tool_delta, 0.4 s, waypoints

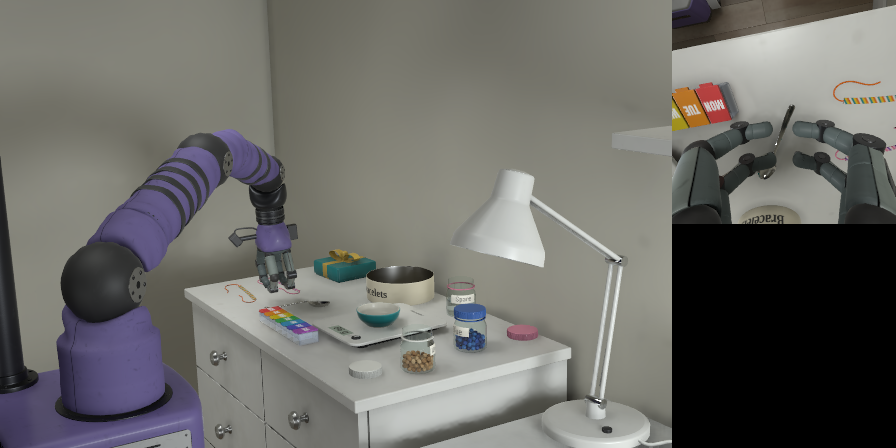R -145 563 1974, 4 100 7, -33 -5 94, 19, tips 19 -18 130, 18 16 130, -18 16 130, -18 -16 130. Camera 1426, -1 21 98, 100 4 0

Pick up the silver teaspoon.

R506494500506505524502t500499501i500501501m500502501r500499501
